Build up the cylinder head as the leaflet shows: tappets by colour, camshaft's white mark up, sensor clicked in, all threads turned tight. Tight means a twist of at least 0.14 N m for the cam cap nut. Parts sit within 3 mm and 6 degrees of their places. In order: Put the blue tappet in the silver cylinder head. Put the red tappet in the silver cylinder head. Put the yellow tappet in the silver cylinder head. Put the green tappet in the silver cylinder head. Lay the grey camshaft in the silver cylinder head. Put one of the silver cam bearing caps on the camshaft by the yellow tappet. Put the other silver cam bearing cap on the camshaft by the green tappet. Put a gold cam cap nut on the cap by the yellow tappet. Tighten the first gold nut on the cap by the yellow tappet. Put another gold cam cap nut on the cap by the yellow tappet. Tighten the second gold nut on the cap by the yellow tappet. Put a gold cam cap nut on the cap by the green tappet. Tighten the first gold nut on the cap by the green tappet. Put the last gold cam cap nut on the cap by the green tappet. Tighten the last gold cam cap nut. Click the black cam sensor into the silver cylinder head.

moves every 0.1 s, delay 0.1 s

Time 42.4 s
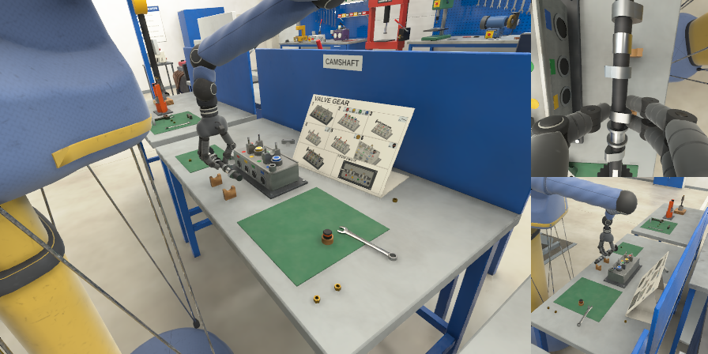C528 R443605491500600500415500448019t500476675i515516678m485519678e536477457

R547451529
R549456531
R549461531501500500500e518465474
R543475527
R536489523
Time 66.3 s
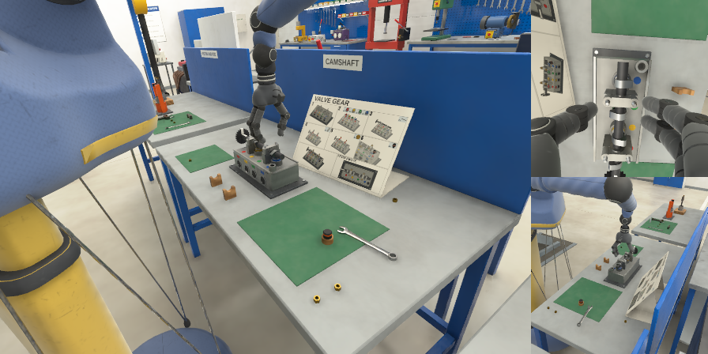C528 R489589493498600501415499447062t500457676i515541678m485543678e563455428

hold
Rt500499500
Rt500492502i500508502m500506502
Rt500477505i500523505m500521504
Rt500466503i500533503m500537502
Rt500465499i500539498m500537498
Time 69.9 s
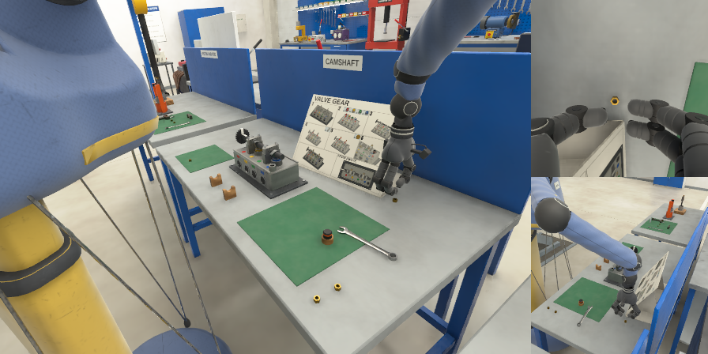C528 R583626442500600499417499444023t500474659i515520660m485520660e573472357

Rt500504497i500495498m500495498
Rt500501499i500498499m500499499
Rt500505499i500497499m500496499
Rt500500501i500503501m500502501
R499498500t500499501
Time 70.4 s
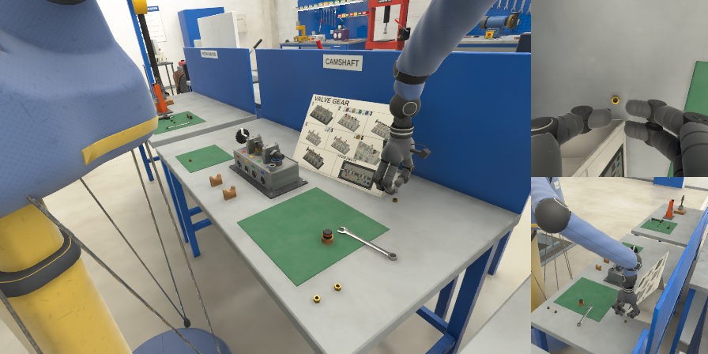C528 R583626442500600500417500444013t500481657i515517659m485517659e573472357

hold
R499498500t500499501
Rm500501501
hold
R499500500500498500500
R500504500500492500500e500509502
R500512501500487500500e499517501
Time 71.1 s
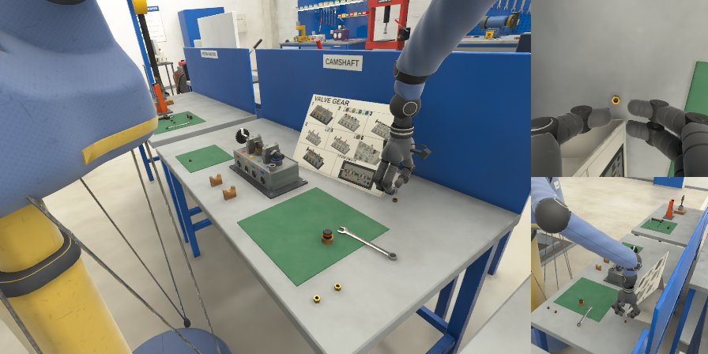C528 R583626442500600500417500444018t500479659i515519660m485519660e573472357

R500522501500485500500e500521507
R500525501500488500500t500505500i500495500m500495500e500518510
R499521500500493500500e500513508
R499508500t500505500i500495500m500495500
R498502500t500504500i500495500m500495500
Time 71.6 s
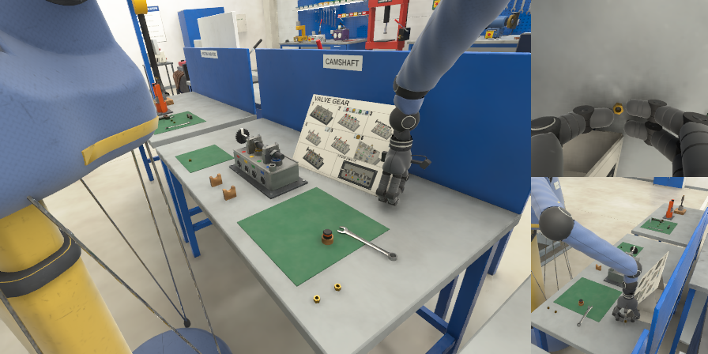C528 R584636443499600499431499428011t500482659i515516660m485516660e573479360

Rt500503500i500495500m500495500
Rt500498500i500501500m500495500
Ri500501500m500495500
Rt500502499i500498499m500500499
Rt500504498i500496498m500500498
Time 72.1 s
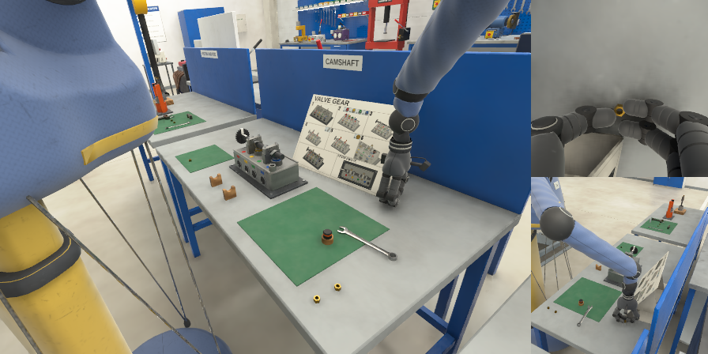C528 R584637443499600500431500428005t500483659i515514660m485508660e573480361

R498496500t500504500i500497500m500498500
R498491500t500501499i500499499m500498500
R497483497t500503498i500497498m500498499
R494475492m500499499
R487470489500498500500i500496498m500498499
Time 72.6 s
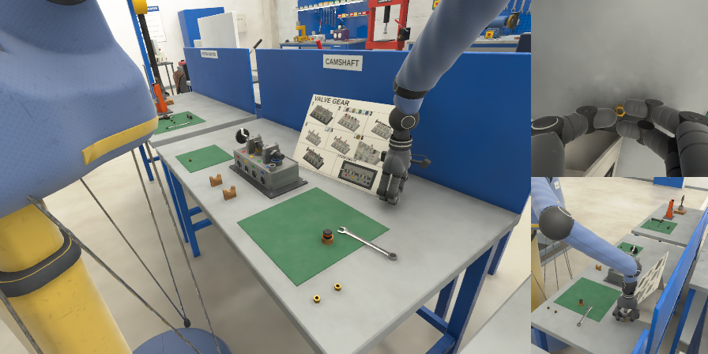C528 R583634443500600500431500428003t500485659i515514660m485507659e573478359

R476468487500494500500
R464468495500486500500m500499500
R453468508500478500500
R448468522499471500500e503492515
R447470532499466500500e506489530
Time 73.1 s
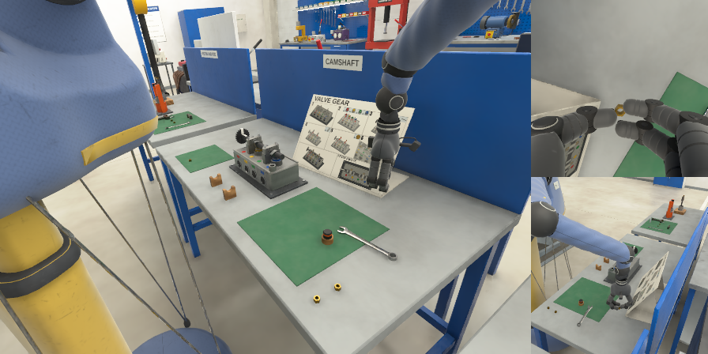C528 R566616441500600501451501413002t500485658i515514660m485506659e572473350

R447473539499461500500
R447475543499457500500
R448475544499455501500
R450477544499454501500e502489558
R451477546500452501500e500486560
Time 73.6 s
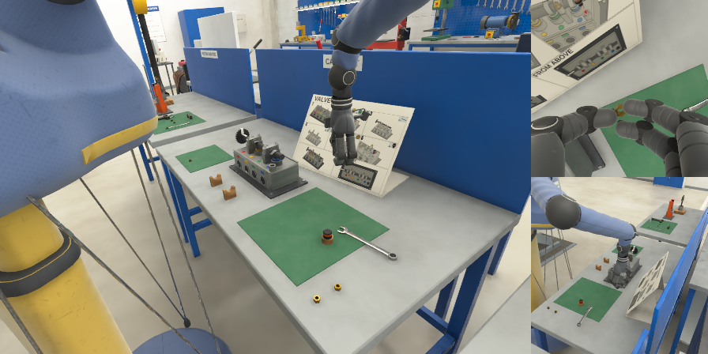C528 R542604459501600500515500401002t500485658i515514660m485506659e574469369

R450478547500451500500e496486565
R451479547500452500500e493487564
R452481547499452500500e490487564
R452480549499453501500e486486565
R452483548499455501500e483488563
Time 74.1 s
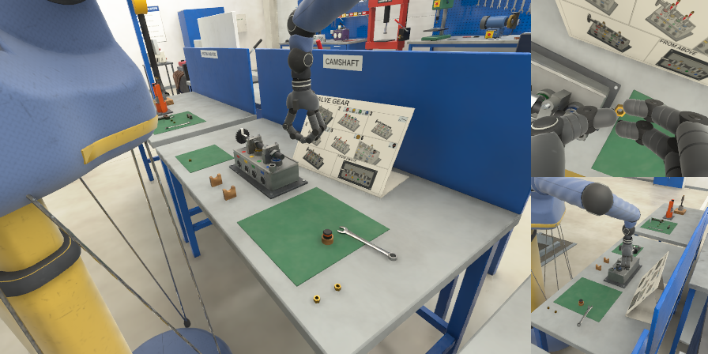C528 R516593484501600500587499451002t500485658i515514660m485506659e571461405

R451484548500457500500e478488564
R451487548500460500500e475489562
R452491548500465500500e473493559
R456496545500471500500e472497554
R463504536501477501500e475502543
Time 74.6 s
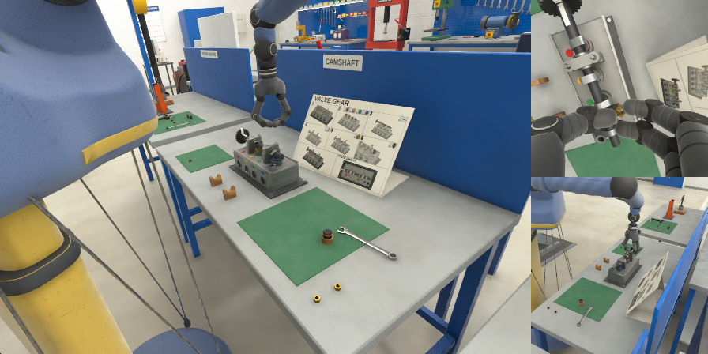C528 R490587509501600499597499524002t500485658i515514660m485506659e557454440

R473512525501484501500e482509530
R484516513501491500500
R493514505501496500500
R498511499
R499504499
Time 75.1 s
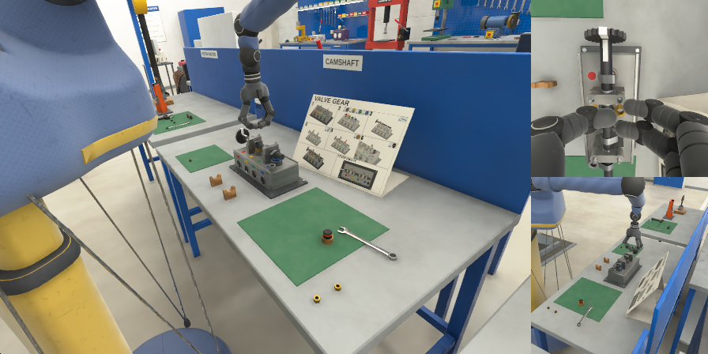C528 R478594521500600500587500549002t500485658i515514660m485506659e547458456

hold
hold
hold
R499501501500495500500
R499504501500491500500
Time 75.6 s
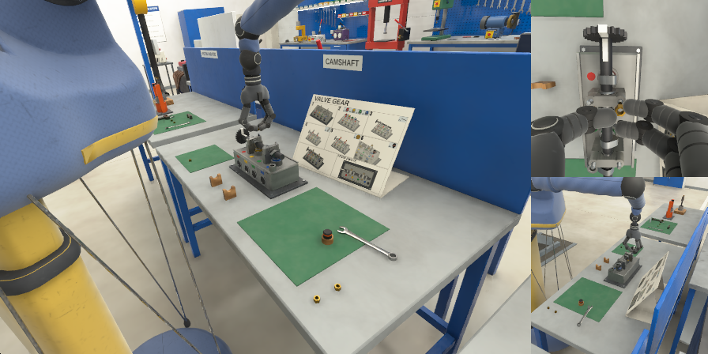C528 R477594521500600500587500550002t500485658i515514660m485506659e547458456

R499508501500492500500
R498509500500496499500
R498509499
R498507499500503500500
R498503499500520500500
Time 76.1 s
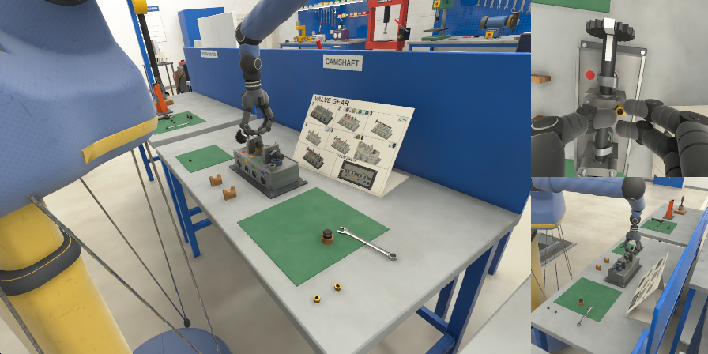C528 R477599522501600500582499557002t500485658i515514660m485506659e546460458

R498499499500538500500
R497499500501547500500e505514494
R496499500501550500500
R496498501500550500500
R496498502500549500500
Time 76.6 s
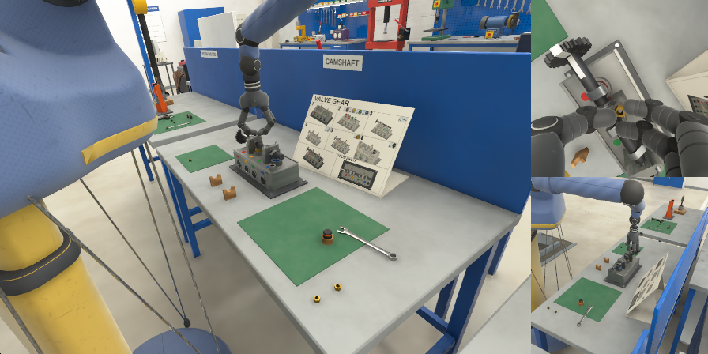C528 R476599521500600500599500488002t500485658i515513660m485506659e548466456

R496498502500550500500e502511497
R497499502501549500500e501511498
R497499501500549500500
R497500501500550500500t500501501i500497499
R497499501500550500500t500502500
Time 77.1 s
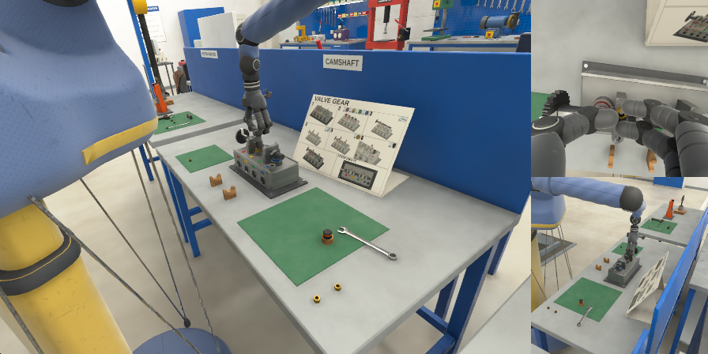C528 R476599523500600500551500414000t500487657i515512659m485506659e549473455

R497499501500549500500e501512497
R497500502500550500500m500499500
R497500502501549499500
R498500502501549499500e501512497
R498499503500550500500
